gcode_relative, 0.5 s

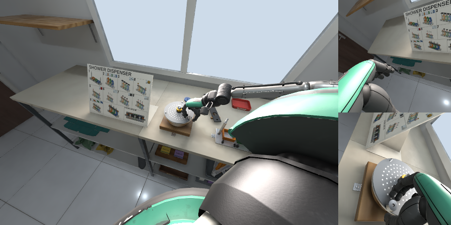R 353 -348 110, 0 1 -100, 95 30 0, 32, tips 15 23 124, 24 70 125, 6 70 125, -10 40 66, -21 39 59. L 380 196 392, 0 0 -100, -100 0 0, 96, tips 15 12 123, 21 -106 124, 4 -106 125, -13 -107 122, -28 -104 102. Base. Head -32 45. Camera 82 -43 556, 58 -37 -72, -53 -85 2

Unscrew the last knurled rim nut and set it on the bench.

T1 G91 G1 X1.6 Y0.9 Z0.3 A0.0 B-0.1 C-49.0 S32.3
T1 M100 (little) 0.0 -0.3 1.2
